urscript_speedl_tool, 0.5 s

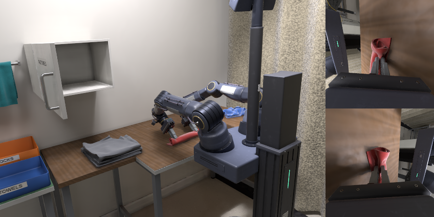R 189 636 1585, 46 63 -62, 37 -77 -51, 8. L 43 636 1478, 46 64 -62, -38 77 51, 5. Base. Camera 665, -2 28 96, 100 6 0

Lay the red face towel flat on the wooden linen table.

speedl(in_tool([0.000, -0.006, -0.030, 0.18, -0.02, 0.00]), a=5) # right
rq_move(239) # right
speedl(in_tool([-0.001, 0.003, -0.030, -0.18, 0.01, 0.01]), a=5) # left
rq_move(240) # left
set_base([0.000, 0.000, 0.000])
